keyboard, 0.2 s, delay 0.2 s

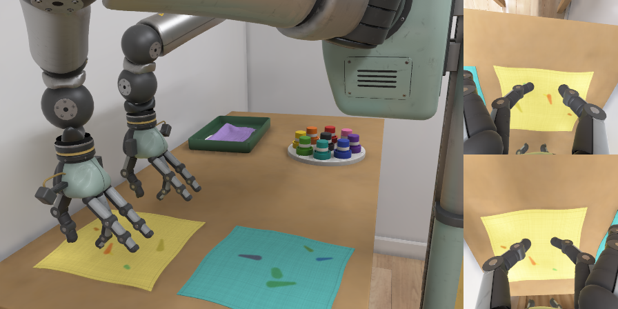R -191 362 820, 0 100 0, 94 0 -34, 32, tips 0 -26 145, 23 102 129, 0 24 146, -23 102 129. L -260 361 633, 0 100 0, -94 0 34, 41, tips 0 40 146, 23 -103 129, 0 -19 148, -23 -103 129. Base. Camera 443, -1 33 95, 100 4 0

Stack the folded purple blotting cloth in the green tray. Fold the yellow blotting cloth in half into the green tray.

L> x3
